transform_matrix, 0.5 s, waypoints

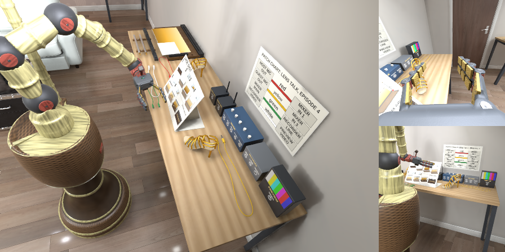R 516 53 1128, 41 -89 -19, -91 -41 -5, 91. Base. Camera 562 -730 1854, 12 65 -75, 99 -8 8
matrix: 0.037 -0.910 0.412 0.516 -0.190 -0.412 -0.891 0.053 0.981 -0.045 -0.188 1.128; gripper: 0.091
base: 0.000 0.000 0.000

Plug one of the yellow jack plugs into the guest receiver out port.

matrix: 0.281 -0.960 -0.002 0.507 -0.562 -0.163 -0.811 -0.011 0.778 0.229 -0.586 1.083; gripper: 0.028
